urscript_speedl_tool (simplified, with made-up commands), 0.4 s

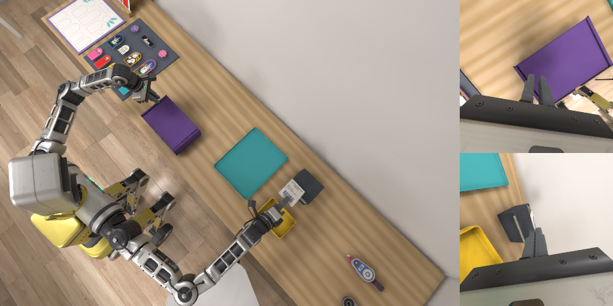R 221 963 59, 70 35 62, 26 -94 24, 0. L -333 978 511, 36 93 -1, -6 1 -100, 10. Base. Camera 1130, 0 97 25, 100 0 0

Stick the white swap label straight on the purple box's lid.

right: speedl(in_tool([0.220, -0.001, -0.076, -0.02, -0.16, -0.01]), a=5)
right: rq_move(246)
left: speedl(in_tool([-0.005, 0.003, 0.003, -0.13, -0.11, -0.66]), a=5)
left: rq_move(252)
set_base([0.000, 0.000, 0.000])
